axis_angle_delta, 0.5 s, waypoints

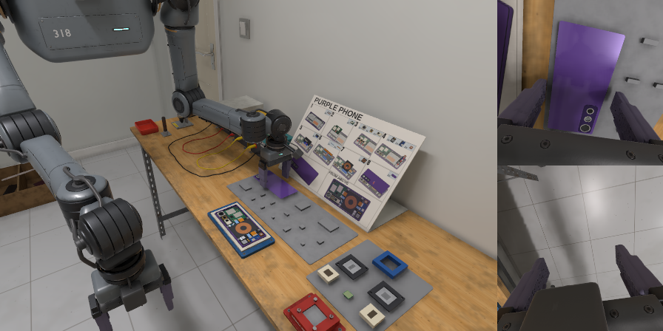R 598 -103 99, 0 0 -100, 0 -100 0, 94. L 291 426 32, -1 0 -100, 5 -100 0, 89. Base. Camera 973 -103 603, -73 45 -52, 53 85 -1

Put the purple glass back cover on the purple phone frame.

right position: 0.0 0.0 0.0
left position: 0.2 0.2 -1.1; rotation: 0.00 0.00 -1.00 0.5
base: 0.0 0.0 0.0
